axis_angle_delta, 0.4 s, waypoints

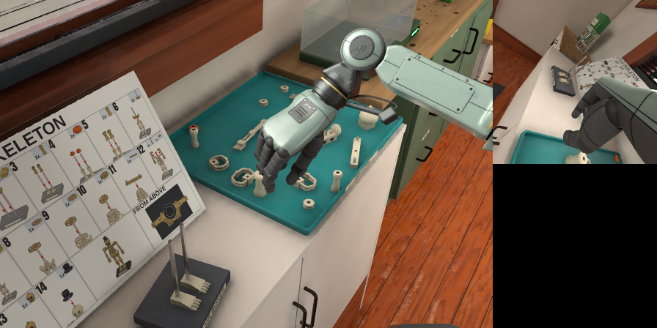R 445 97 109, 19 6 -98, 42 90 14, 16, tips 20 32 148, 20 81 150, 8 52 89, -13 48 79. Camera 165 718 694, 38 -68 -63, -87 -49 0

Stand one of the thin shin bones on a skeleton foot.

position: -6.1 -15.3 -1.5; rotation: 0.23 0.77 -0.60 28.3; gripper: 1.6; thumb: 0.0 0.0 0.0; index: 0.0 0.0 0.0; middle: 0.0 0.0 0.0; ring: 0.0 0.0 0.0
